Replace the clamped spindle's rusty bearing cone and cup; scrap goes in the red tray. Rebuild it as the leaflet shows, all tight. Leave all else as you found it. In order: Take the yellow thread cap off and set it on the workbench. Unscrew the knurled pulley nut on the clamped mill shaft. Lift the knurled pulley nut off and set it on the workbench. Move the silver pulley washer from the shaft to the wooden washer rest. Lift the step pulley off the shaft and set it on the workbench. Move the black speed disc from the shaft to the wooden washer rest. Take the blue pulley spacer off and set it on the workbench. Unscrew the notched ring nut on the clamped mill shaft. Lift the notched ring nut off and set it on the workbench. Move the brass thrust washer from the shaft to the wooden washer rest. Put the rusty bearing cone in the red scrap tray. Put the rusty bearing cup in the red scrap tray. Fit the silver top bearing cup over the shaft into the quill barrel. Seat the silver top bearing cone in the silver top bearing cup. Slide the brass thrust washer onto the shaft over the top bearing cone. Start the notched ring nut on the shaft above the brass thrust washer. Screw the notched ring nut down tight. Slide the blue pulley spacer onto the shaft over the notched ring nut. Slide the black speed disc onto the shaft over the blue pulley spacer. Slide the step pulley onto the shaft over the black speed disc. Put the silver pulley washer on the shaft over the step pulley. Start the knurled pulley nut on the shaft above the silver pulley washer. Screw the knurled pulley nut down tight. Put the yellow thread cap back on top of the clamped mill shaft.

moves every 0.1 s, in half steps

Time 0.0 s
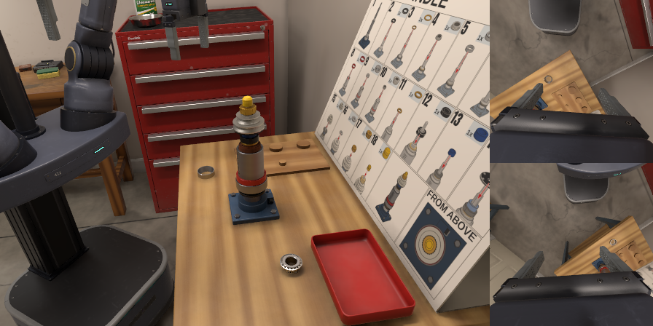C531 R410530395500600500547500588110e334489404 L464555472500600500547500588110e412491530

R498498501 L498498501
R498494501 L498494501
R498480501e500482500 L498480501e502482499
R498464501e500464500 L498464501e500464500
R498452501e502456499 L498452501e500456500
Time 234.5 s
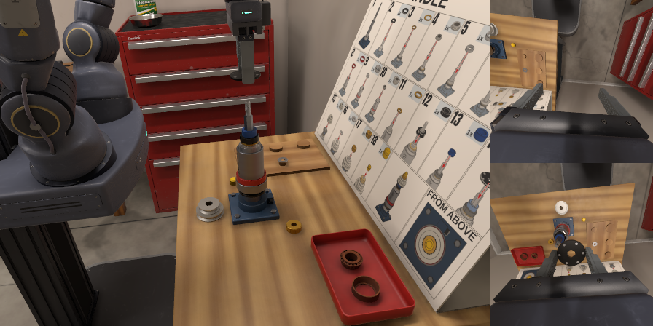C531 R497552408500600500488500599054e431474372 L493538505500600500486500599110e416474521

R498524451
R498530479
R499522496499498498500
hold
R497498499500500500500
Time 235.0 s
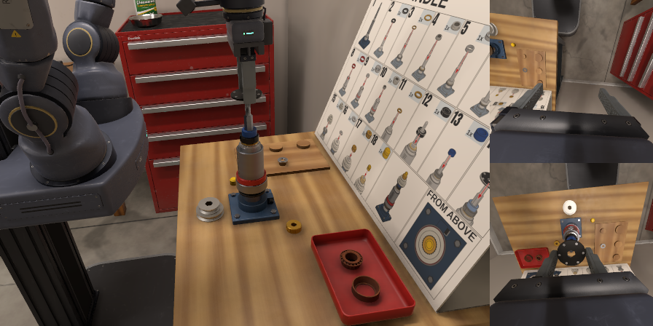C531 R497558402500600500487500599054e430474370 L493538505500600500486500599110e416474521

hold
R498498501
hold
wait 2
R500506500
R500516500
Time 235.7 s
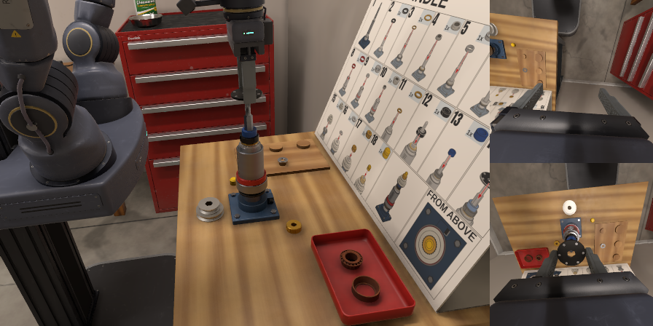C531 R497557402500600500487500599054e430474370 L493538505500600500486500599110e416474521

R500526500
R498534501
R498538501
R497538499
R497536499
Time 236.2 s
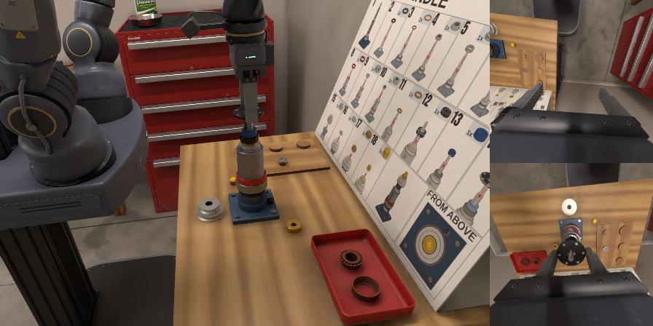C531 R498567402500600500487500599054e434475371 L493538505500600500486500599110e416474521

R498534501
R498528501
R498518501
R498508501
hold
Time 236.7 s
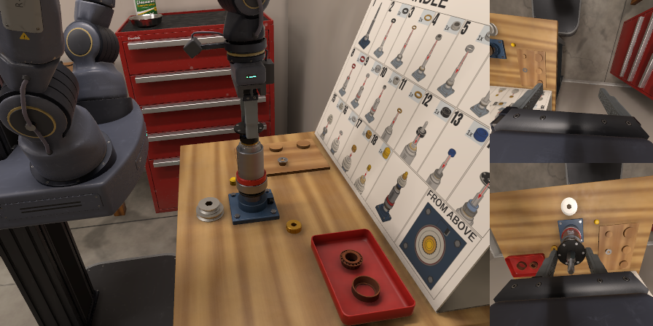C531 R498574402500600500487500599054e437476371 L493538505500600500486500599110e416474521

hold
hold
hold
R497500499500500500513
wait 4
R498498501
hold
hold
hold
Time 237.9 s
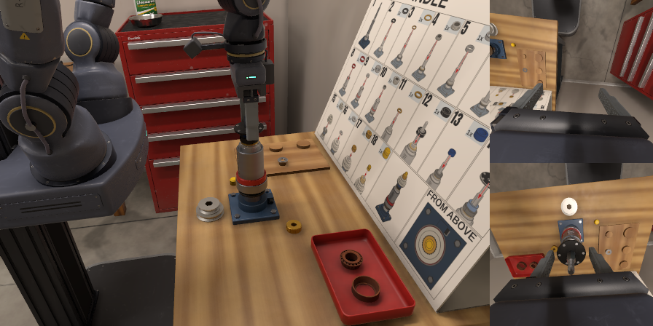C531 R498574402500600500487500599067e437476371 L493538505500600500486500599110e416474521

R498484501
R498464501
R498438501
R497418499500500500506
R488420498
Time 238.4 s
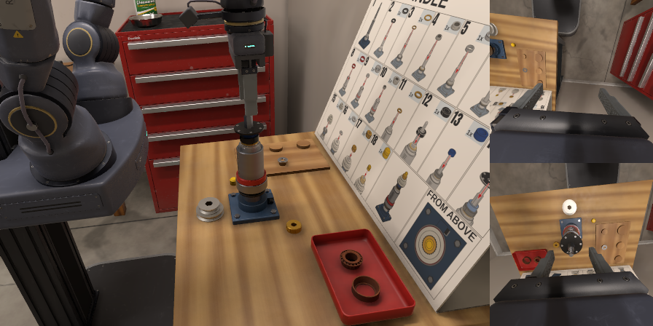C531 R498562402500600500487500599067e432474371 L493538505500600500486500599110e416474521

R473432498
R448464495
R430494491
R437532493
R455564494
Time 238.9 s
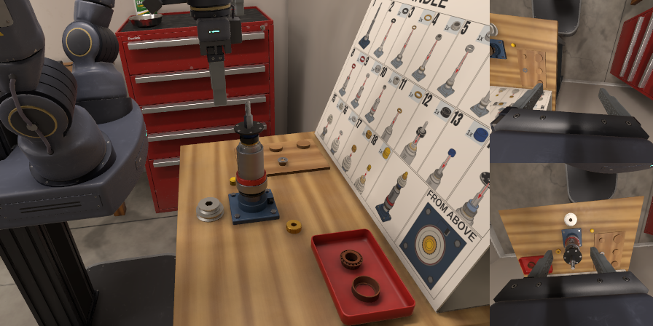C531 R484558400500600500487500599073e418472368 L493538505500600500486500599110e416474521

R471588497
R478594498
R478600498
R480598497
R480600497
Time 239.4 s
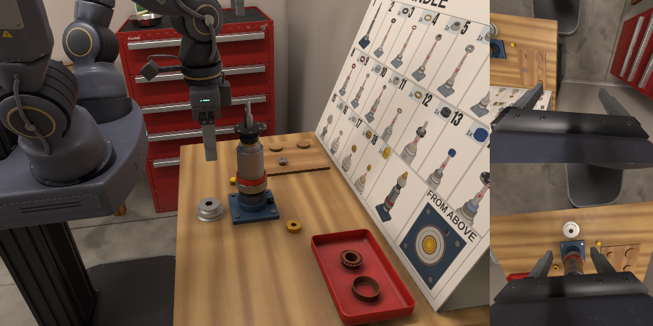C531 R478585400499600500487500599073e427473369 L493538505500600500486500599110e416474521

R480600497e572520503
R482596499e579524505
R487584499
R489566500
R494542500
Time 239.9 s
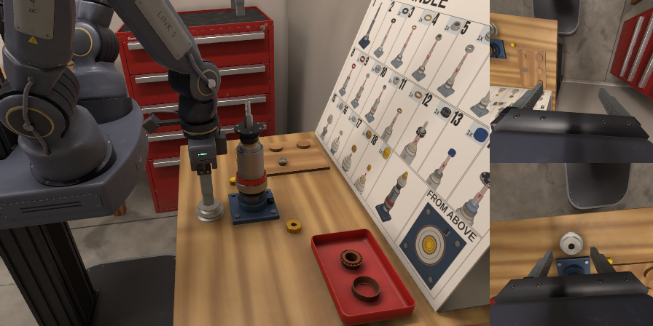C531 R475606399499600500487500599073e446480372 L493538505500600500486500599110e416474521

R497520499
hold
hold
R498498501
hold
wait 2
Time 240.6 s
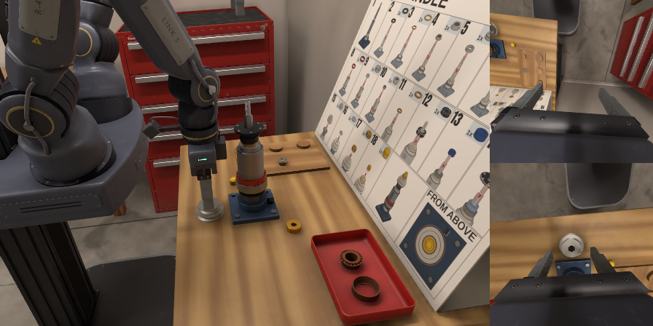C531 R475609399500600500487500599073e449481373 L493538505500600500486500599110e416474521

R500512500
R500524500
R498538501
R496544501
R496538501
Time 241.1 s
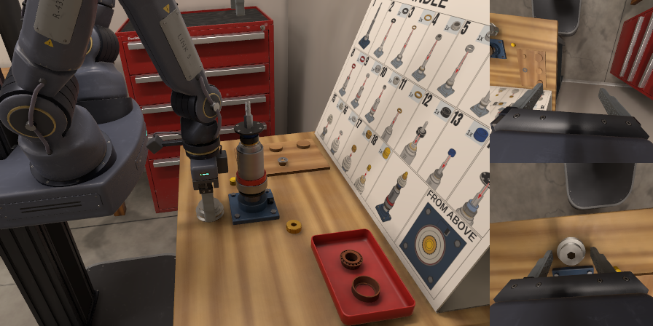C531 R475617399499600500487500599073e457485377 L493538505500600500486500599110e416474521

R498524501
R497510499
hold
hold
R498500501500500500460
R498500501500500500460
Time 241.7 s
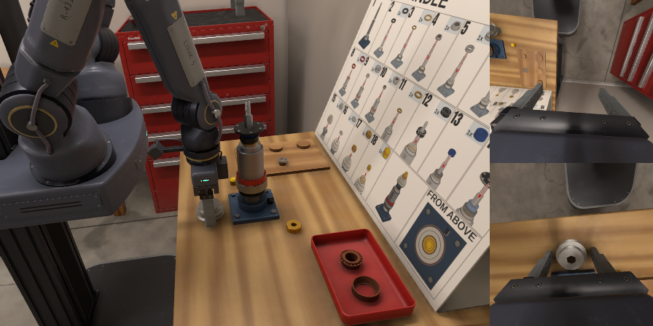C531 R475620399500600500487500599073e460487380 L493538505500600500486500599110e416474521

R500498500500500500460
hold
hold
R497500499499500498460
R497500499499500498490
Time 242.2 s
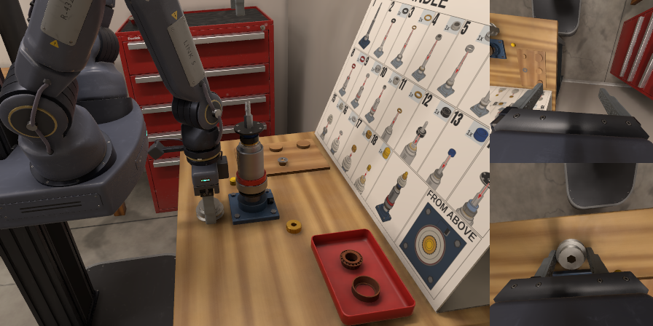C531 R475620399500600500487500599057e460486380 L493538505500600500486500599110e416474521

R498500501500500500490
R498500501500500500490
hold
hold
hold
hold
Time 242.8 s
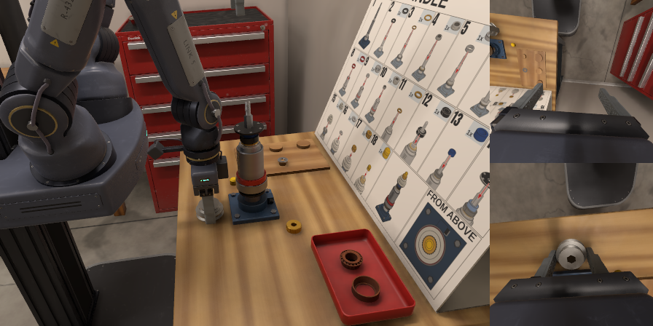C531 R475620399500600500487500599057e460486380 L493538505500600500486500599110e416474521

R498488501
R498470501500498500500
R500442500
R502418499500496500500
R504402500500494500500
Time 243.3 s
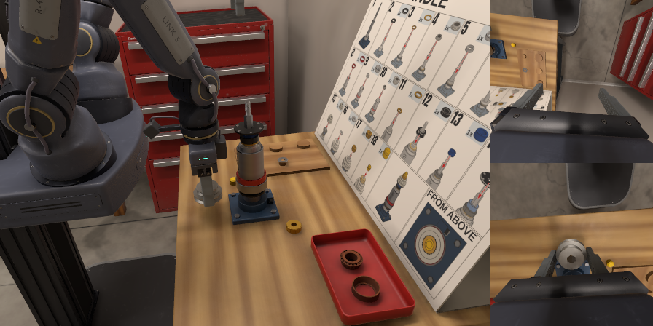C531 R475606399500600500485500599057e449481374 L493538505500600500486500599110e416474521

R509390501500494500500
R513388501500496500500
R516388502500496500500
R519388503500494500500
R519390503500494500500
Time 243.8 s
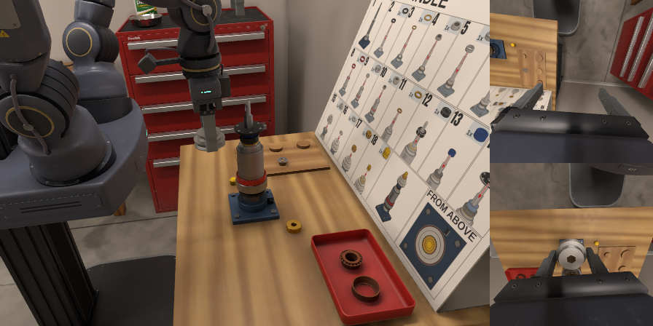C531 R480575400501600500480500598057e424473368 L493538505500600500486500599110e416474521

R518388501500496500500
R520392501501496502500
R532408504500494500500
R547432505
R561468506500496500500
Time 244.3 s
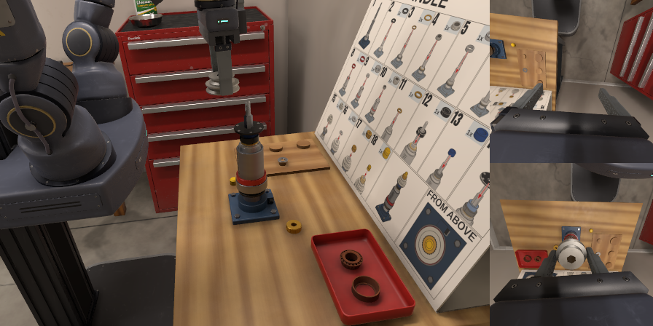C531 R489552401500600500476500597057e419472368 L493538505500600500486500599110e416474521

R567498506500494500500
R547522505500494500500
R520532501
R504522499499498498500
hold
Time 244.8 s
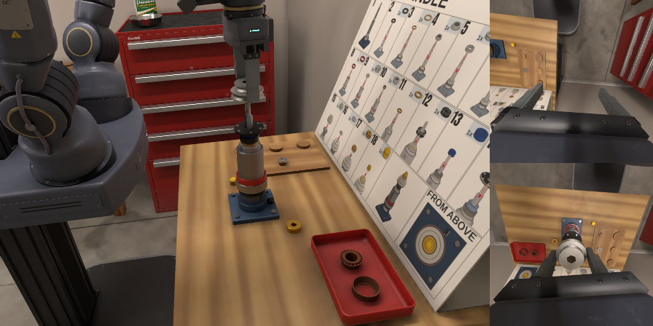C531 R498557402500600500472500596057e430474370 L493538505500600500486500599110e416474521

hold
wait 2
R498502501500514500500
R497508503500524500500
R497520503500518500500
R498530501
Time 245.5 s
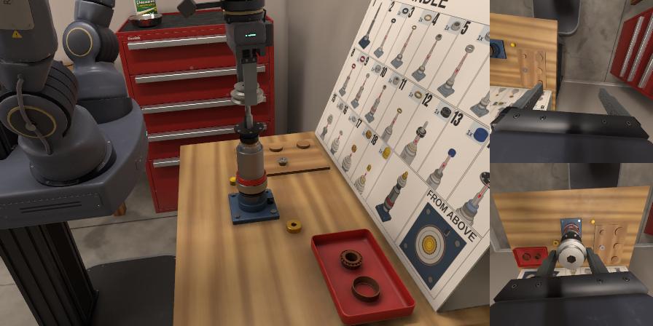C531 R497559402500600500483500599057e431474370 L493538505500600500486500599110e416474521

R499534498
R497536499
R498536501
R498534501
R498528501
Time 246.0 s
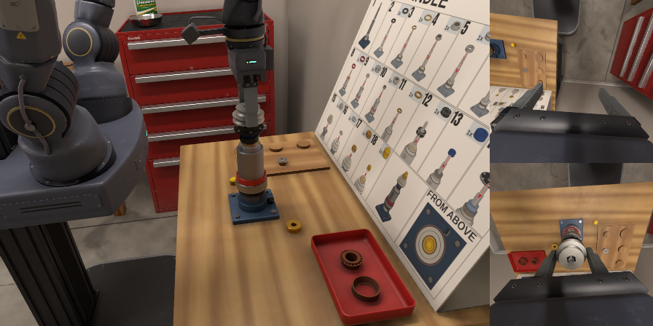C531 R497569402500600500484500599057e435475371 L493538505500600500486500599110e416474521

R498520501
hold
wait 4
R498500501500500500513
hold
hold
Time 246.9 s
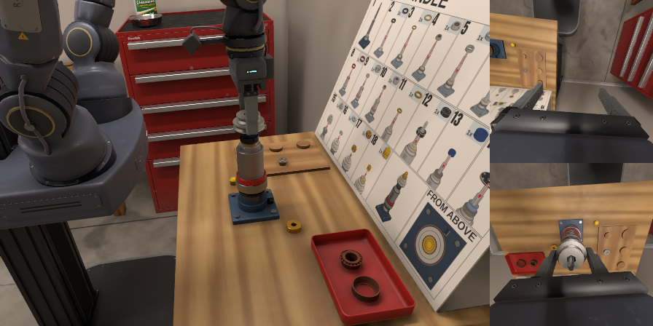C531 R497572402500600500484500599063e436476371 L493538505500600500486500599110e416474521

hold
hold
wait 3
R498482501
R498460501500502500500
R498434501
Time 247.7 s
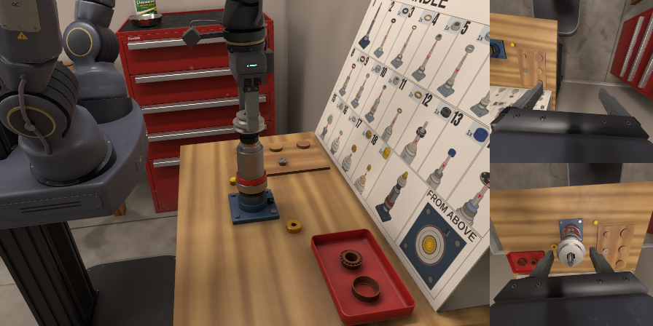C531 R498568402500600500484500599070e434475371 L493538505500600500486500599110e416474521

R499418503500502500472
R507426519
R518452540
R531488561
R536522574e570518524
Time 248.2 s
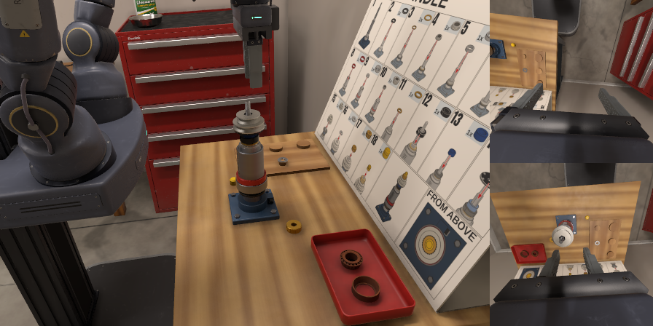C531 R501554410500600500485500599042e435475373 L493538505500600500486500599110e416474521

R533558571
R527580556501502497500
R523588551
R523592551
R524592551500502500500
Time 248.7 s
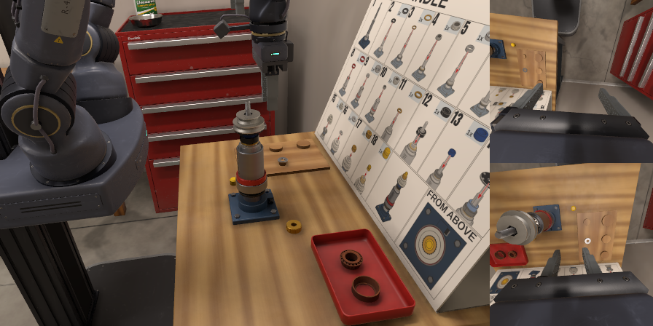C531 R509574426500600500486500599042e454482382 L493538505500600500486500599110e416474521

R524592551
R524590551
R524592549
R520588544
R517584536
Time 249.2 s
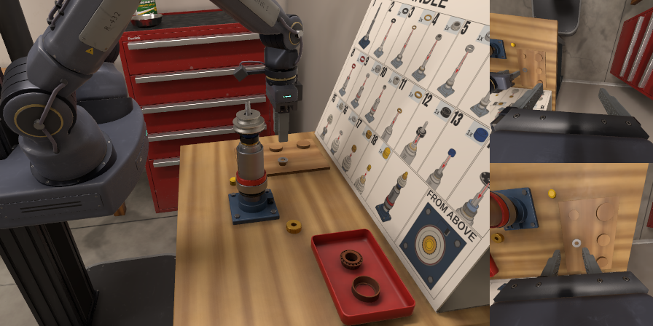C531 R516599440499600499487500599042e471495395 L493538505500600500486500599110e416474521

R511566522
R503544507502502499500
R498520501
R497506499
hold
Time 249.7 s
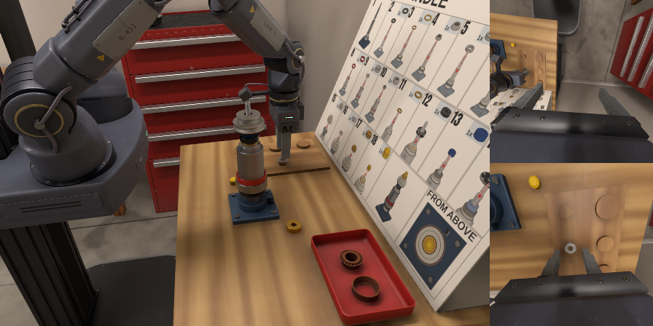C531 R517610443500600500488500599042e476501399 L493538505500600500486500599110e416474521

hold
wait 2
R499512496
R499524496
R497528497e513518501
R497522497e511516500
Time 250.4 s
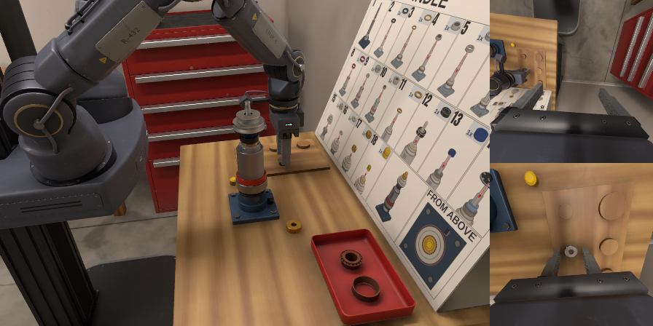C531 R517615443500600500488500599042e478503400 L493538505500600500486500599110e416474521

R497514499e507510501
Re503504501
hold
R497498499499500498460
R497498499499500498460
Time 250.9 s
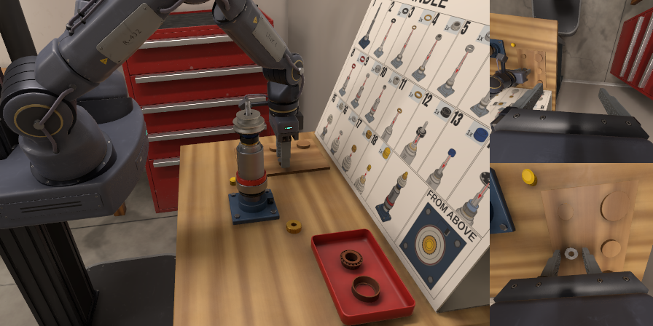C531 R517617442500600500488500599042e479504400 L493538505500600500486500599110e416474521

R497498499500500500460
hold
hold
R500500500500500500472
hold
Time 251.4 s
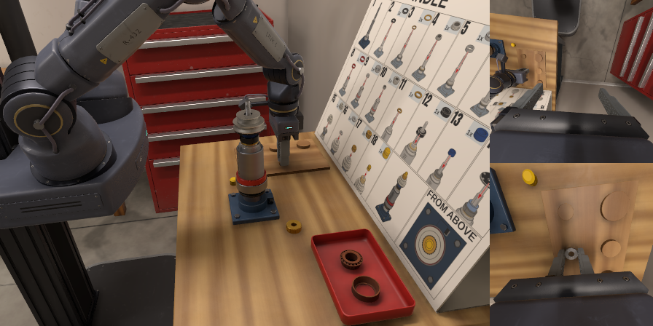C531 R517616442500600500488500599025e479504400 L493538505500600500486500599110e416474521

hold
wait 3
R497488499
R497474499
R497450497
R495432493
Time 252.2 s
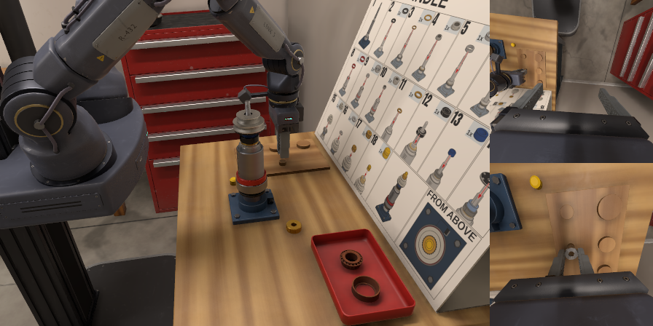C531 R517609442500600500488500599025e476501399 L493538505500600500486500599110e416474521

R488416481
R482408466
R478406457
R475410454
R474410452
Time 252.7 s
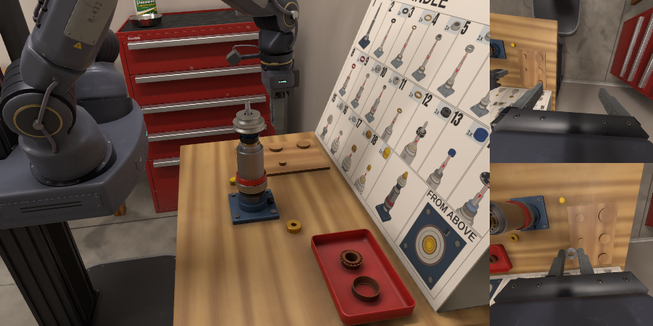C531 R512585432500600500488500599025e463487388 L493538505500600500486500599110e416474521

R472410451
R474412452
R474410452
R474412452
R474412450
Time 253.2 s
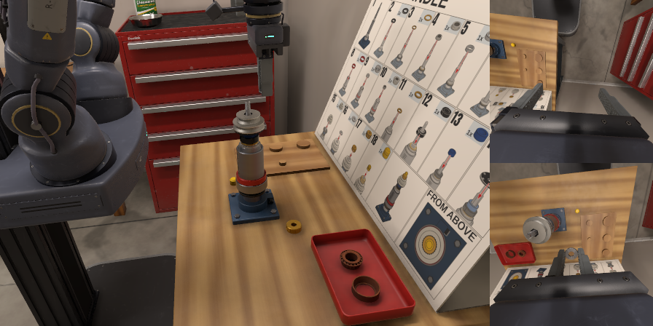C531 R506563420500600500487500599025e446478378 L493538505500600500486500599110e416474521

R470428441
R464448432
R464480432
R468508442
R479526463
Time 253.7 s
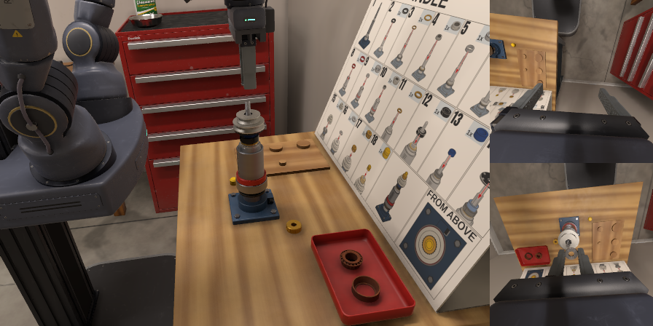C531 R498554403500600500488500599025e430474370 L493538505500600500486500599110e416474521

R492530486
R497520497
hold
hold
hold
hold
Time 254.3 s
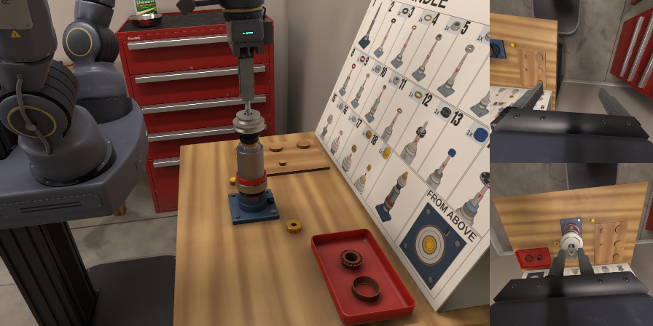C531 R497557402500600500488500599025e430474370 L493538505500600500486500599110e416474521

R502506499
R503516501
R500526500
R500532500
R500530500
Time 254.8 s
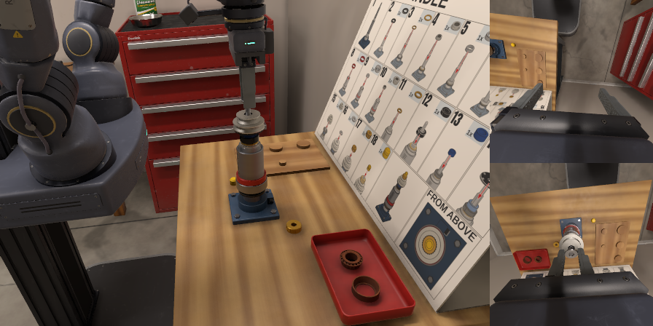C531 R498562402500600500487500599025e432474370 L493538505500600500486500599110e416474521

R500530500
R500530500
hold
hold
hold
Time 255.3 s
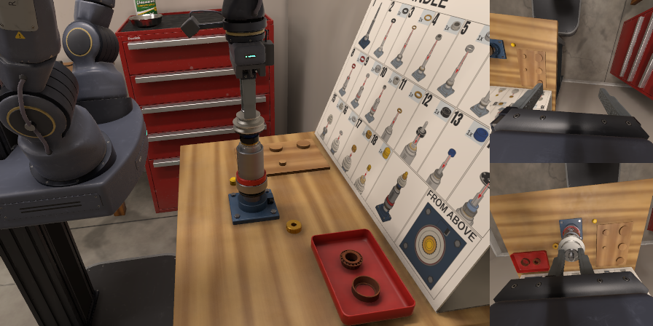C531 R498566402500600500487500599025e434475371 L493538505500600500486500599110e416474521

hold
R500498500500498500513
hold
hold
hold
hold
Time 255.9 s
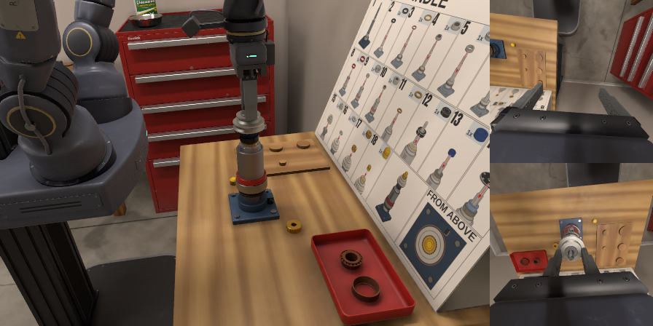C531 R498566402499600500487500599038e434475371 L493538505500600500486500599110e416474521

hold
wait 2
R498482501
R499464498
R502446495
R509438490500502500508
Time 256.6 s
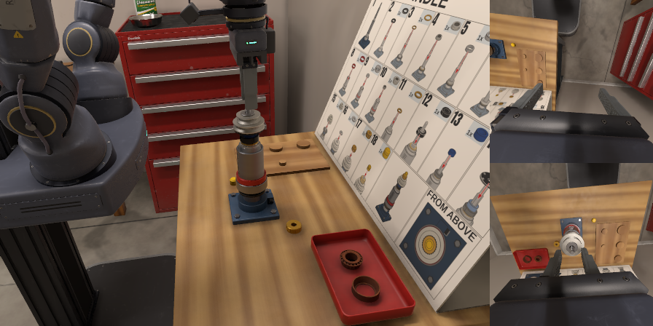C531 R498559401500600500487500599038e431474370 L493538505500600500486500599110e416474521

R528452474
R548474453
R562498439
R567516435e549522489
R552544447
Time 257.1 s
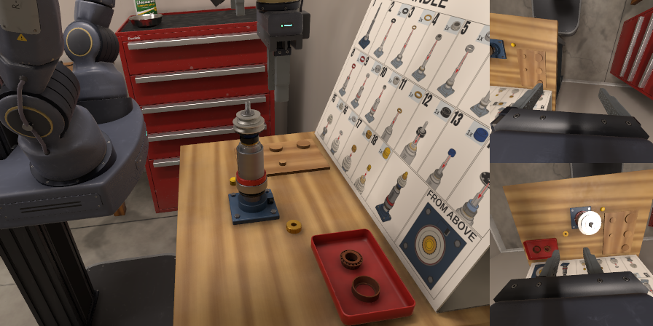C531 R512554389499600500487500599046e439477369 L493538505500600500486500599110e416474521

R535568464499500498500
R517586483
R504596494
R497600499
R498604501
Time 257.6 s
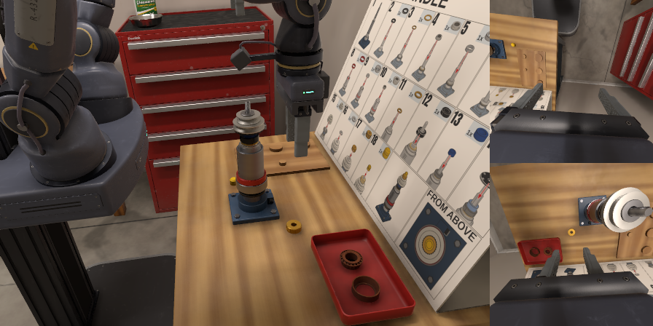C531 R517578384500600500487500599046e449483368 L493538505500600500486500599110e416474521

R498604501
R498600501
R496596501
R498588501
R498568501
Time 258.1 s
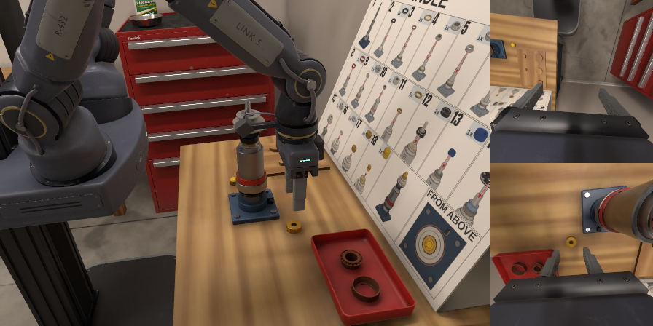C531 R517605384500600500487500599046e462492368 L493538505500600500486500599110e416474521

R498540501
R497518499
hold
hold
hold
hold
